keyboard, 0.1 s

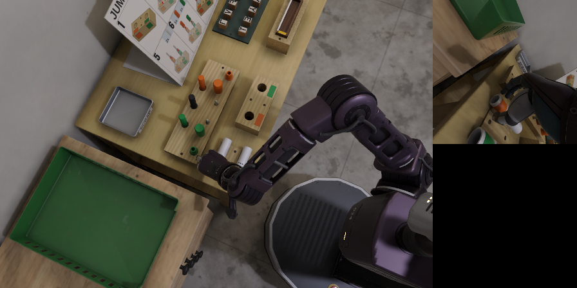R -32 895 161, 12 95 29, -92 0 40, 38, tips 12 14 105, 20 65 105, 5 64 105, -8 34 56, -18 33 50. Base. Camera 920, -3 97 24, 100 3 0

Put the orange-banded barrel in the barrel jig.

> f1
